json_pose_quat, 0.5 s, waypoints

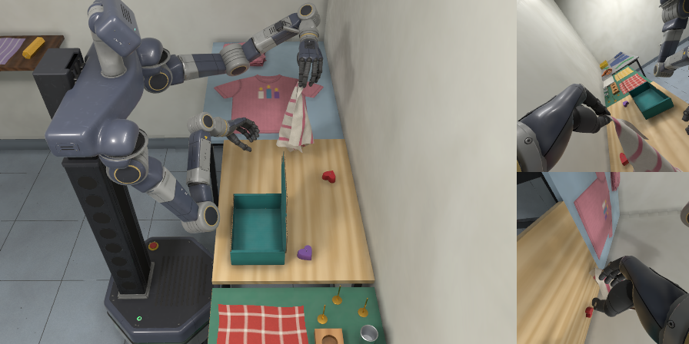R 395 146 135, 68 -13 -72, 19 98 0, 38, tips 15 20 124, 21 73 125, 4 74 125, -13 74 122, -28 76 110. L 573 183 363, -8 -42 -90, -2 91 -42, 0, tips 15 -41 125, 21 -50 126, 8 -49 127, -12 -47 121, -28 -49 109. Base. Camera 427 -1057 1178, 0 71 -70, 100 -1 -1
{"right": {"position": [0.395, 0.146, 0.135], "rotation": [0.374, 0.089, 0.922, -0.037], "gripper": 0.038, "thumb": [0.015, 0.020, 0.124], "index": [0.021, 0.073, 0.125], "middle": [0.004, 0.074, 0.125], "ring": [-0.013, 0.074, 0.122], "little": [-0.028, 0.076, 0.110]}, "left": {"position": [0.573, 0.183, 0.363], "rotation": [0.040, -0.001, -0.976, 0.215], "gripper": 0.000, "thumb": [0.015, -0.041, 0.125], "index": [0.021, -0.050, 0.126], "middle": [0.008, -0.049, 0.127], "ring": [-0.012, -0.047, 0.121], "little": [-0.028, -0.049, 0.109]}, "base": [0.000, 0.000, 0.000]}

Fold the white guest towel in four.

{"right": {"position": [0.385, 0.141, 0.139], "rotation": [0.264, 0.128, 0.956, -0.001], "gripper": 0.033, "thumb": [0.015, 0.022, 0.124], "index": [0.021, 0.072, 0.126], "middle": [0.004, 0.071, 0.125], "ring": [-0.013, 0.072, 0.122], "little": [-0.028, 0.074, 0.110]}, "left": {"position": [0.548, 0.195, 0.370], "rotation": [0.022, -0.010, -0.976, 0.217], "thumb": [0.020, -0.072, 0.109], "index": [0.019, -0.031, 0.117], "middle": [0.005, -0.037, 0.121], "ring": [-0.012, -0.046, 0.121]}}
